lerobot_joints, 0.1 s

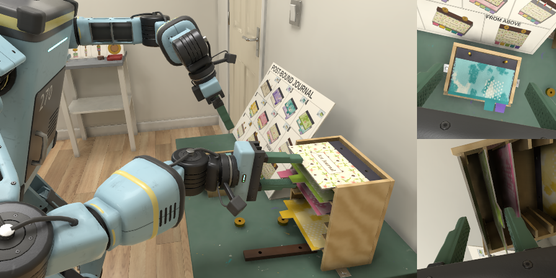R joints 59 57 -58 109 -23 -45 0, 626 -324 191, 99 0 -13, -13 0 -99, 48. L joints 109 7 -90 87 64 -86 -99, 548 -35 199, 41 0 -91, 0 -100 0, 110. Torso joints 451. Base. Camera 390 -822 543, 12 88 -46, 99 -16 -3
{"right_j1.pos": 59.5, "right_j2.pos": 57.5, "right_j3.pos": -58.1, "right_j4.pos": 108.6, "right_j5.pos": -23.0, "right_j6.pos": -44.8, "right_j7.pos": -0.1, "right_grip.pos": 44, "left_j1.pos": 108.8, "left_j2.pos": 7.1, "left_j3.pos": -90.1, "left_j4.pos": 87.5, "left_j5.pos": 64.0, "left_j6.pos": -85.7, "left_j7.pos": -98.8, "left_grip.pos": 100, "t1.pos": 450.6, "forward.pos": 0.0, "left.pos": 0.0, "turn_left.pos": 0.0}

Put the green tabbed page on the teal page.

{"right_j1.pos": 59.3, "right_j2.pos": 57.4, "right_j3.pos": -57.9, "right_j4.pos": 108.6, "right_j5.pos": -23.0, "right_j6.pos": -44.7, "right_j7.pos": 0.3, "right_grip.pos": 10, "left_j1.pos": 108.8, "left_j2.pos": 7.1, "left_j3.pos": -90.1, "left_j4.pos": 87.5, "left_j5.pos": 64.0, "left_j6.pos": -85.7, "left_j7.pos": -98.8, "left_grip.pos": 100, "t1.pos": 450.6, "forward.pos": 0.1, "left.pos": -0.2, "turn_left.pos": 0.0}
